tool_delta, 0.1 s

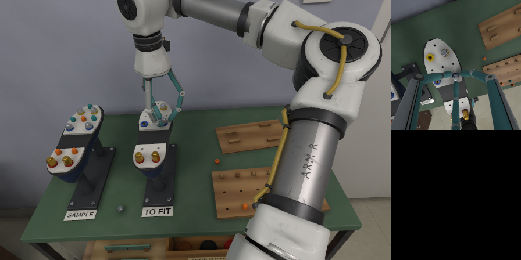R -112 410 504, 0 100 0, 68 0 -73, 24, tips 0 -18 200, 16 9 200, -16 9 199. Base. Camera 590, -4 67 74, 100 6 0

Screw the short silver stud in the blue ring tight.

R500500500500500502491t500505500i495497500m504498500 B500500500
